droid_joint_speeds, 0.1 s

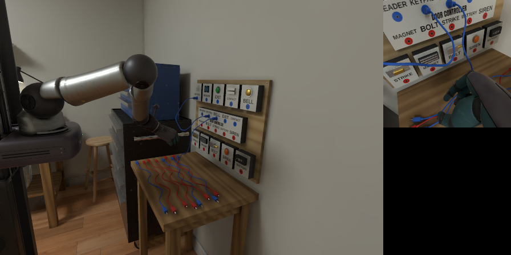R joints 34 73 62 117 33 -62 -9, 581 139 148, 44 53 -73, 72 -69 -7, 11, tips 14 29 125, 15 65 126, 7 44 74, -10 40 66, -21 39 59. Torso joints 729. Base. Camera 200 -785 456, 46 86 -23, 89 -46 4

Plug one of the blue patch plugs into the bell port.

[-0.26, 0.44, -0.21, -0.56, -0.66, 0.43, -0.05, 0.89, 0.000, 0.000, 0.000, 0.000, 0.000, 0.000, 0.000, 0.000, 0.000, 0.000, 0.000, 0.000, 0.000, 0.000, 0.000, 0.000, 0.000, 0.000, 0.00]
